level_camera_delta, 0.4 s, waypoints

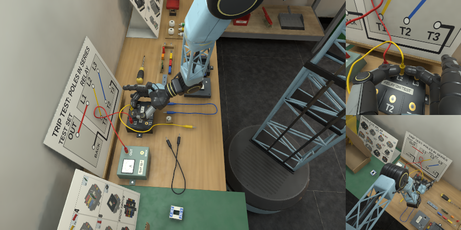R -166 794 529, -87 45 -19, -21 1 98, 8, tips 0 -19 158, 30 103 173, 0 12 161, -30 95 176. Camera 872, 1 85 53, 100 -1 0

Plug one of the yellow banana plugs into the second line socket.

R496489498500500500505t500500500i500509495m500503500r500519490
